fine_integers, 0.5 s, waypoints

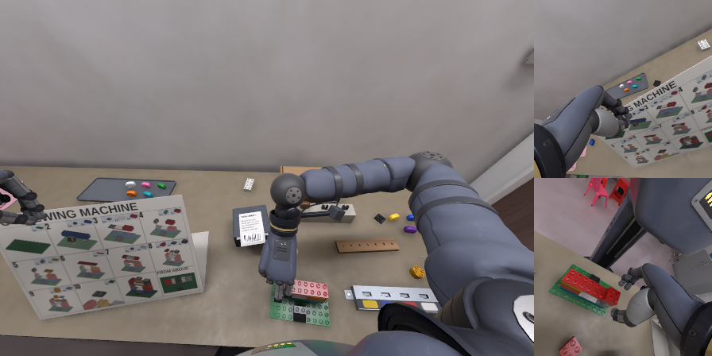R 246 -88 127, 1 0 -100, -92 39 -1, 46, tips 15 16 124, 23 77 125, 6 77 125, -10 41 63, -22 39 56. L 397 359 322, 0 0 -100, -100 0 0, 0, tips 15 -41 124, 23 -50 125, 6 -49 125, -10 -41 60, -22 -40 55. Base. Head -13 46. Camera 129 -18 602, 68 -16 -72, -23 -97 0
24619,-8793,12716,-17362,26129,-65,4614,1513,1603,12400,2343,7719,12503,633,7716,12493,-998,4100,6255,-2199,3948,5644,39742,35919,32156,-22217,22201,-21,0,1500,-4121,12351,2339,-5001,12523,595,-4946,12462,-977,-4108,6017,-2158,-4027,5483,0,0,0,-2312,8000

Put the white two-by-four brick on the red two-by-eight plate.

41250,-7748,14796,-9031,30073,-101,4690,1527,1594,12398,2343,7708,12502,666,7700,12492,-994,3990,6583,-2147,3941,5969,39748,35920,32134,-22217,22200,-21,0,1514,-4350,12273,2337,-4874,12504,610,-4847,12399,-992,-4106,5949,-2066,-4017,5423,-1,0,-2,-2316,8000
